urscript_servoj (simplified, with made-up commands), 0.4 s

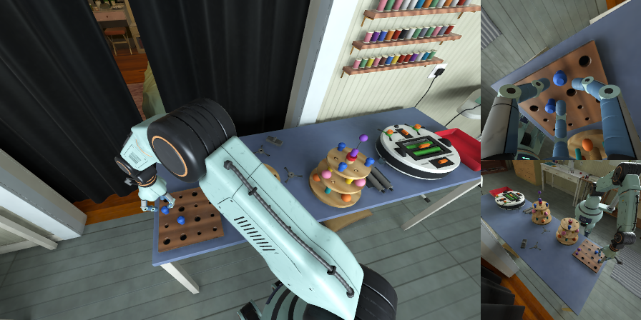R joints -24 44 82 -5 47 102, 514 239 84, -1 -1 -100, 26 -96 1, 40, tips 0 -28 147, 24 14 147, -24 14 147. Torso joints 277. Base. Camera 41 171 745, 58 -34 -74, -51 -86 0
servoj([-0.4228, 0.7706, 1.4389, -0.0864, 0.8185, 1.7834])
rq_move(183)
set_thumb([0.000, -0.028, 0.147])
set_index([0.024, 0.014, 0.147])
set_middle([-0.024, 0.014, 0.147])
set_torso([0.277])
set_base([0.000, 0.000, 0.0000])

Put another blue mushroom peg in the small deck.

servoj([-0.4245, 0.7959, 1.4334, -0.0838, 0.7920, 1.7850])
set_index([0.025, 0.014, 0.147])
